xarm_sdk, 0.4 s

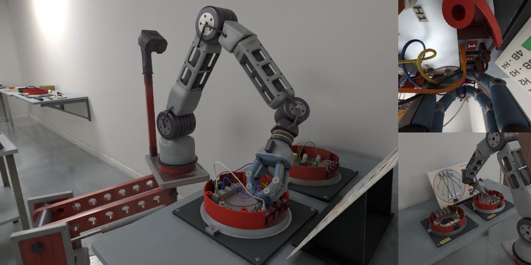R 372 -540 80, -61 -35 -71, 42 -90 9, 0, tips 19 -8 145, 18 7 144, -18 7 146, -18 -8 146. Base. Camera 23 -1037 414, 34 90 -27, 93 -36 -2
arm.set_servo_cartesian([372.5, -540.5, 80.2, 173.1, 44.4, 20.3])
arm.set_gripper_position(0)
arm.move_thumb(18.6, -7.7, 145.4)
arm.move_index(18.4, 7.1, 144.1)
arm.move_middle(-18.4, 7.3, 146.0)
arm.move_ring(-18.4, -7.6, 146.4)
base.move(0.0, 0.0, 0.0)

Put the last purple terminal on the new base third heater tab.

arm.set_servo_cartesian([371.1, -537.9, 83.9, 173.5, 44.4, 20.6])
arm.move_thumb(18.6, 12.2, 134.4)
arm.move_index(18.4, -19.9, 129.1)
arm.move_middle(-18.4, -23.6, 127.0)
arm.move_ring(-18.4, 24.4, 126.4)
